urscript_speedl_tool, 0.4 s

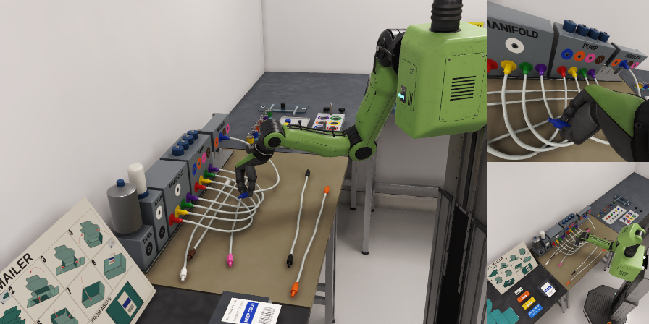R -36 792 1433, -5 97 -24, -62 16 77, 8, tips 14 32 124, 23 55 126, 7 55 125, -10 43 56. Base. Camera 1720, -3 43 90, 100 6 0

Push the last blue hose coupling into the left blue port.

speedl(in_tool([0.066, 0.109, -0.075, 0.03, 0.24, 0.99]), a=5)
rq_move(255)
set_thumb([0.000, 0.000, 0.000])
set_index([0.000, 0.000, 0.000])
set_middle([0.000, 0.000, 0.000])
set_ring([0.000, 0.000, 0.000])
set_base([0.000, 0.000, 0.000])
